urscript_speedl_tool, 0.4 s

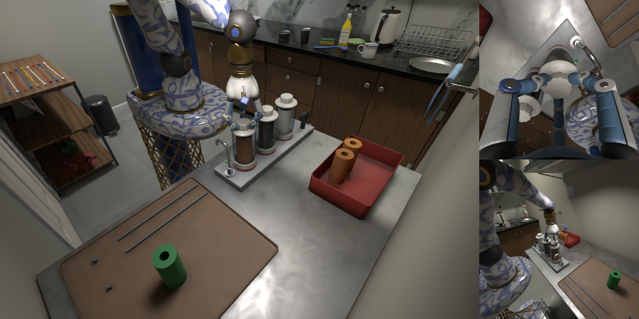R -4 382 587, 0 100 0, -89 0 45, 35, tips 0 -25 145, 22 12 146, -23 12 146. Base. Camera 582, -3 67 74, 100 4 0

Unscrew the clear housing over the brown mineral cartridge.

speedl(in_tool([0.000, 0.001, 0.002, 0.01, 0.00, 0.67]), a=5)
rq_move(182)
set_thumb([0.000, -0.019, 0.002])
set_index([0.018, 0.011, 0.002])
set_middle([-0.020, 0.010, 0.002])
set_base([0.000, 0.000, 0.000])
